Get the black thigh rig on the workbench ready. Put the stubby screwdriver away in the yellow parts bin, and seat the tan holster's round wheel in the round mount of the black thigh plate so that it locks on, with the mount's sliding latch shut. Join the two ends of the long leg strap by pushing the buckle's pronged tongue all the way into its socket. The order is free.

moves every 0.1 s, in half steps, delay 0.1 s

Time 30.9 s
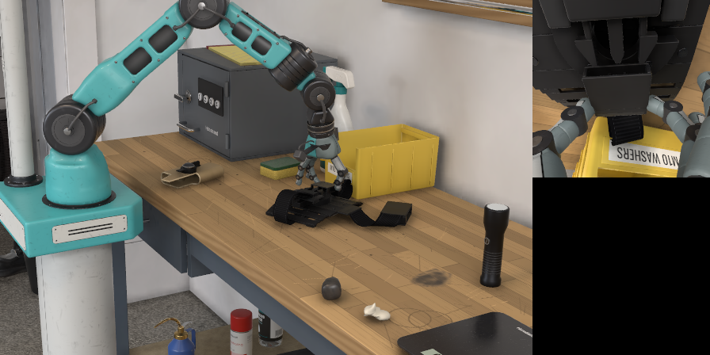C517 R537654731513598515422501563040t500471621i519566621m500526623r481565622

hold
R499500499506500497500
R499498499513500493500
R496498496510500493500
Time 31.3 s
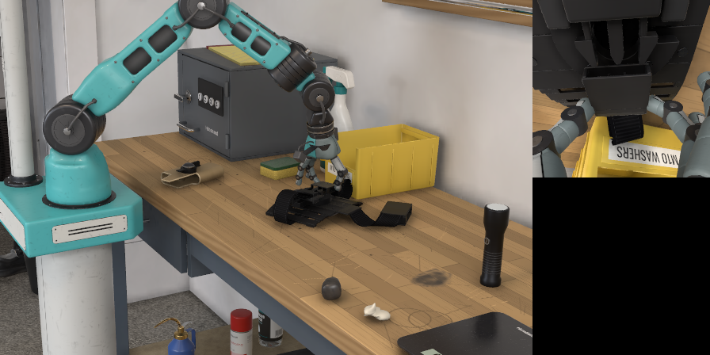C517 R537653731516597519422500563040t500471621i519566621m500526623r481565622

R494500494507498496500
R493500493
R491500489
hold
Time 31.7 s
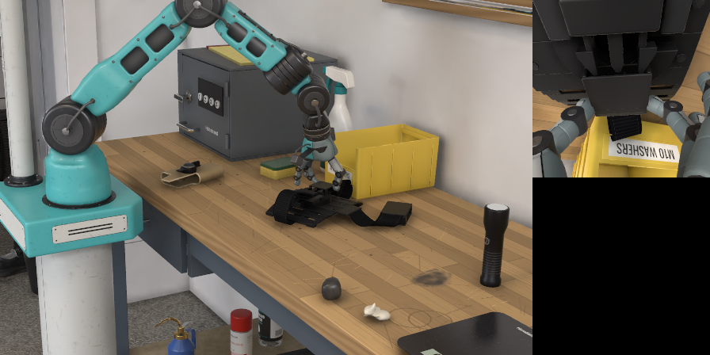C517 R535653729517596522421500562040t500471621i519566621m500526623r481565622

hold
hold
R497500497
R494500494
R494500492
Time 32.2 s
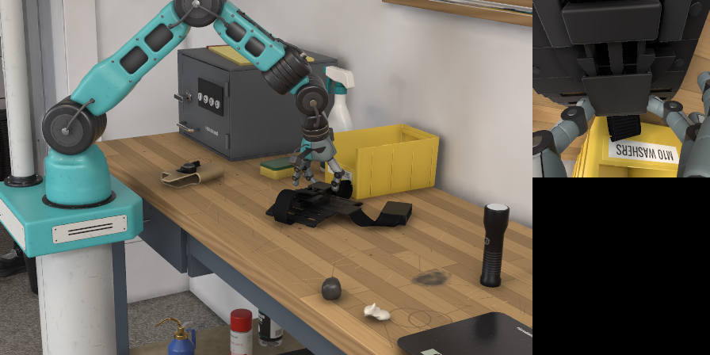C517 R535653728517596522421500562040t500471621i519566621m500526623r481565622

R496502493
hold
R499500499
hold
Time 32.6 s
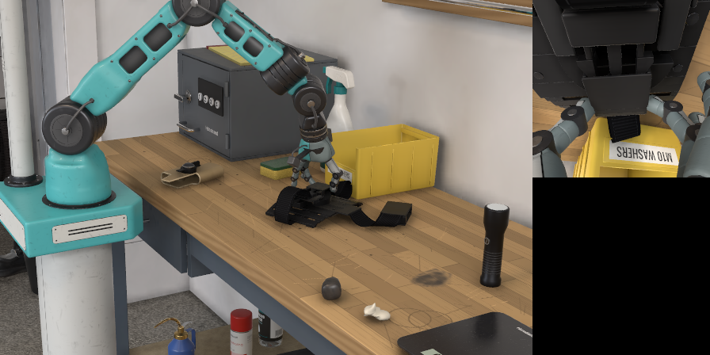C517 R534653727517596522421500562040t500471621i519566621m500526623r481565622

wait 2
Rt500512497m500482495
Rt500499500m500499500
Rm500501500
hold
Rt500499500
Rm500501500
Rt500495500i500501499m500504500r500501499
Rt500491500i500510495m500510500r500511494
